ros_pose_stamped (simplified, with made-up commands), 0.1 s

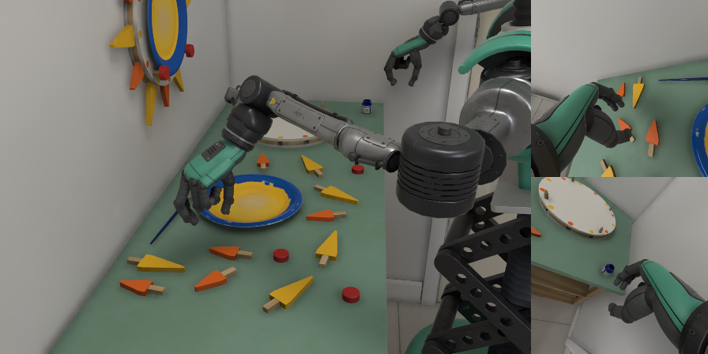R 399 -424 102, 0 0 -100, 100 9 0, 34, tips 15 22 124, 24 72 126, 7 71 125, -10 40 66, -21 39 60. L 499 454 113, 0 -1 -100, -63 -77 1, 43, tips 15 -18 124, 23 -76 126, 6 -76 125, -10 -40 66, -22 -39 60. Base. Camera 18 1131 603, 42 -78 -46, -89 -46 -3
right_pose: {position: {x: 0.3991, y: -0.4240, z: 0.1023}, orientation: {x: 0.674, y: 0.739, z: -0.001, w: 0.001}}
right_gripper: {position: 0.0342}
right_thumb: {thumb_x: 0.0147, thumb_y: 0.0224, thumb_z: 0.1241}
right_index: {index_x: 0.0239, index_y: 0.0717, index_z: 0.1256}
right_middle: {middle_x: 0.0067, middle_y: 0.0714, middle_z: 0.1253}
right_ring: {ring_x: -0.0098, ring_y: 0.0401, ring_z: 0.0662}
right_little: {little_x: -0.0210, little_y: 0.0388, little_z: 0.0596}
left_pose: {position: {x: 0.4985, y: 0.4537, z: 0.1125}, orientation: {x: 0.942, y: -0.335, z: 0.001, w: 0.007}}
left_gripper: {position: 0.0430}
left_thumb: {thumb_x: 0.0146, thumb_y: -0.0178, thumb_z: 0.1243}
left_index: {index_x: 0.0234, index_y: -0.0755, index_z: 0.1257}
left_middle: {middle_x: 0.0060, middle_y: -0.0759, middle_z: 0.1252}
left_ring: {ring_x: -0.0100, ring_y: -0.0404, ring_z: 0.0663}
left_little: {little_x: -0.0216, little_y: -0.0391, little_z: 0.0598}
base: {forward: 0.0000, left: 0.0000, turn_left: 0.000}

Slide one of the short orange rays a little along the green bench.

right_pose: {position: {x: 0.3993, y: -0.4241, z: 0.1022}, orientation: {x: 0.674, y: 0.739, z: -0.001, w: 0.001}}
right_gripper: {position: 0.0341}
right_index: {index_x: 0.0231, index_y: 0.0721, index_z: 0.1251}
right_middle: {middle_x: 0.0067, middle_y: 0.0713, middle_z: 0.1253}
right_ring: {ring_x: -0.0099, ring_y: 0.0402, ring_z: 0.0654}
right_little: {little_x: -0.0211, little_y: 0.0393, little_z: 0.0592}
left_pose: {position: {x: 0.5113, y: 0.4878, z: 0.1016}, orientation: {x: 0.969, y: -0.248, z: 0.000, w: 0.004}}
left_gripper: {position: 0.0435}
left_thumb: {thumb_x: 0.0148, thumb_y: -0.0173, thumb_z: 0.1244}
left_index: {index_x: 0.0234, index_y: -0.0757, index_z: 0.1258}
left_middle: {middle_x: 0.0059, middle_y: -0.0761, middle_z: 0.1253}
left_little: {little_x: -0.0212, little_y: -0.0392, little_z: 0.0597}
base: {forward: 0.0000, left: -0.0002, turn_left: 0.000}
